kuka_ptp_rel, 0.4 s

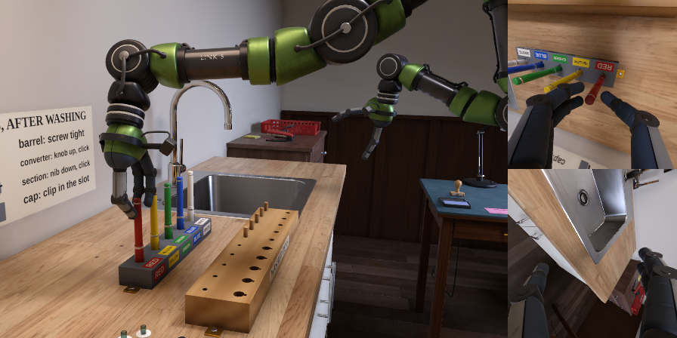R joints 20 -22 137 0 -109 2, 393 -338 202, 67 -27 -70, 64 -26 72, 126, tips 0 -75 146, 12 74 147, -12 74 147. L joints 13 49 37 -24 -82 -97, 711 373 145, 2 -28 -96, -7 96 -28, 23, tips 0 21 145, 12 -20 146, -12 -20 146. Torso joints 830. Base. Camera 306 1034 365, 27 -94 -20, -96 -28 2

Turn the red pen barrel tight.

L: PTP_REL {A1 0.13, A2 1.16, A3 -2.16, A4 8.98, A5 -15.90, A6 44.62}
L: GRIP(23.3)
